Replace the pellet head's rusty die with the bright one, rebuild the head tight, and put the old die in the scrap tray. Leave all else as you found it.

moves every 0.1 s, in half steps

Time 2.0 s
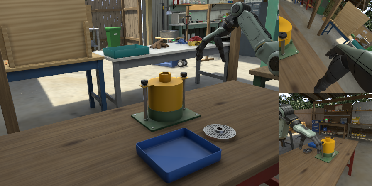C518 R595555554500600500421500562116t519487648i527625649m505626650r484626645e643547472

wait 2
Ri501500500m501500500r500488501
Ri502500500m502500500r500451492
Ri503500500m502500500r502429465
Rm502500500r503438437
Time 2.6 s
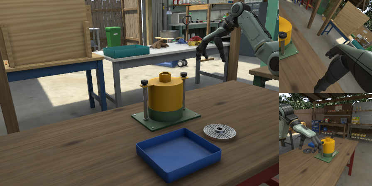C518 R595555554500600500421500562116t519487648i529625649m507626650r483578637e643547472

Rr503470443
hold
Rr500500491
Ri500499500r500500498
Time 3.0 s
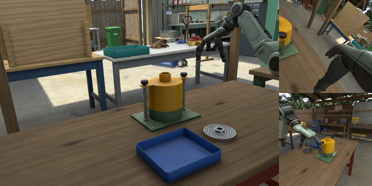C518 R595555554500600500421500562116t519487647i530625649m508626650r486548580e643547472

R495500496500502500500t500504501i500494501m500496500
R490498490500506500500t500507501i500491501m500493500
R478496478500512500500t500510501i500489500m500490500
R466496468500518500500t500510500i500489500m500489500
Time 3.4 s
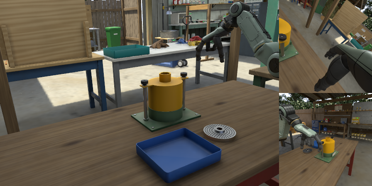C518 R593555552500600500425500566105t520494649i530615650m508619650r486548580e641549470

R458496462500524500500t500511500i500489500m500489500
R453496457500530500500t500511500i501490500m500489500
R452496456500534500500t500511500i501489500m500489500
R455496456499536498500t500511500i500489500m500489500
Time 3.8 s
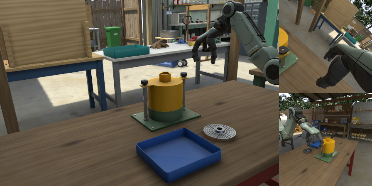C518 R583554543499600500441499581078t520507649i531602650m508605650r486548580e634553463

R457498460499536498500t500511500i500495500m500489500
R458498462500536500500t500503500i500496500m500495500
R458498462500536500500t500503500m500496500
R458498462499534498500t500499500i500499500m500499500
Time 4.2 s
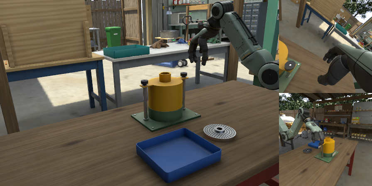C518 R573554534499600500467500594062t520515649i531595650m508596650r486548580e626554456

R457498460501534497500t500509499i499495499m500495499r500500498
R457500460502536499500t500501500i500499500m500499500r501500500
R456500458500536500500t500504500i500498500m500498500r501500500
R452500456499534498500t500498500i500502500m500502500r500500501
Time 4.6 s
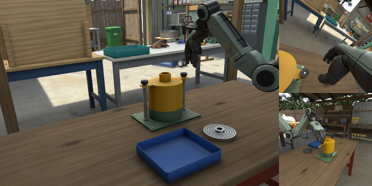C518 R564554525500600500494500600055t520519649i531593650m508593650r487548579e616553449

R453500457500530500500t500499500i500501500
R458502462500526500500
R467500470499518498500
R477500479500510500500
